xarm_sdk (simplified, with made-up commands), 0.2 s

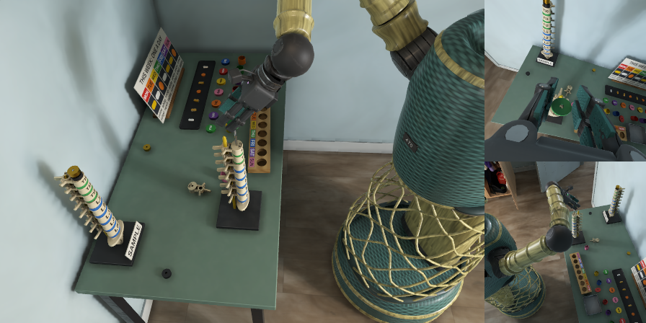R 684 -104 438, 59 -26 -77, -39 -92 1, 37. Base. Camera 800 554 1063, -13 -63 -77, -96 28 -7
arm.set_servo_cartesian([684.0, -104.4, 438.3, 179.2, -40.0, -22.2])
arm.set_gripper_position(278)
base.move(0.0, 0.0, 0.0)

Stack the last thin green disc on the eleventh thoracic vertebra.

arm.set_servo_cartesian([683.4, -104.5, 436.6, 179.7, -39.9, -22.2])
arm.set_gripper_position(205)
